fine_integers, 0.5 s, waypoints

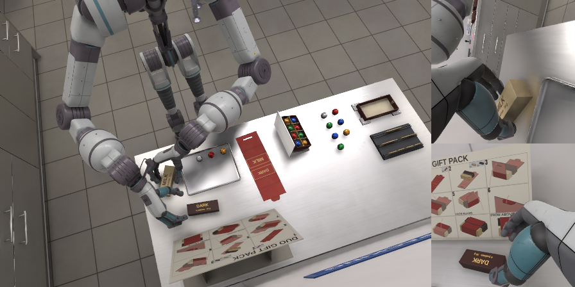R 704 -256 102, 21 61 -76, 95 -31 1, 72, tips 21 12 153, 30 104 155, 6 104 155. L 556 -264 34, 53 -36 -77, 57 82 1, 59, tips 22 -18 154, 30 -97 155, 6 -97 155. Camera 1008 -185 1218, -38 13 -91, 45 89 -6
70399,-25560,10197,-21205,-15441,-7880,7174,2145,1184,15337,2973,10378,15499,594,10418,15450,55592,-26374,3411,7357,23522,-2563,5880,2180,-1789,15365,2954,-9691,15458,591,-9728,15464

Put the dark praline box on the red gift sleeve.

70400,-25566,10174,-21200,-15436,-7881,7241,2163,1125,15337,2969,10400,15500,595,10439,15454,55737,-26410,2778,7340,23502,-2557,5028,2091,-2355,15362,2953,-9177,15459,591,-9175,15464
